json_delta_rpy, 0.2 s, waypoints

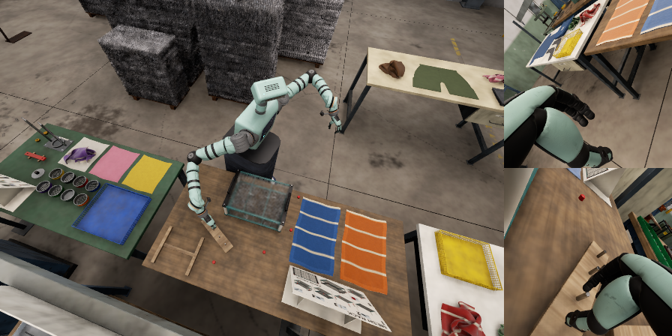R 82 -659 849, 0 0 -100, 94 -34 0, 20, tips 13 17 105, 13 62 105, 5 37 62. L 472 293 1051, 0 0 -100, -96 28 0, 40, tips 13 -13 105, 18 -66 105, 4 -65 105. Base. Camera 462 -874 2125, -25 47 -85, 86 51 2

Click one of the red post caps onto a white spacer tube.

{"right": {"position": {"x": 15.0, "y": -12.2, "z": 9.7}, "rotation": {"roll": 0.0, "pitch": 0.0, "yaw": 0.5}, "grip": 0.56, "thumb": {"thumb_x": 0.0, "thumb_y": -19.0, "thumb_z": 0.0}, "index": {"index_x": 0.0, "index_y": 18.0, "index_z": 0.0}, "middle": {"middle_x": 0.0, "middle_y": -0.1, "middle_z": 0.0}}, "left": {"position": {"x": 0.2, "y": 0.0, "z": -0.1}, "thumb": {"thumb_x": 0.2, "thumb_y": 0.5, "thumb_z": 0.2}, "index": {"index_x": 0.0, "index_y": -0.1, "index_z": 0.0}, "middle": {"middle_x": 0.0, "middle_y": 0.1, "middle_z": 0.0}}}
